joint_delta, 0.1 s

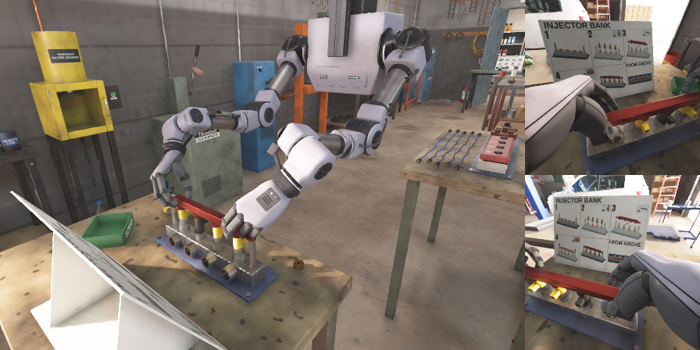R joints 48 -6 54 27 -63 10, 730 -86 138, -3 59 -81, 100 4 0, 30, tips 15 24 124, 23 70 125, 5 69 125, -11 40 66, -27 38 59. L joints 43 -3 62 26 -64 14, 722 124 138, 2 -59 -81, -100 -4 0, 31, tips 15 -24 124, 23 -70 125, 5 -70 125, -11 -40 66, -27 -38 59. Torso joints 527. Base. Camera 1101 565 495, -67 -63 -38, -68 74 -3

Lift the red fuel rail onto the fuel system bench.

R498498496498508498493t500502500i500496500m500495500r500500500l500500500 L498499497498506498494t500497500i500504500m500504500r500500499l500500500 B500500500
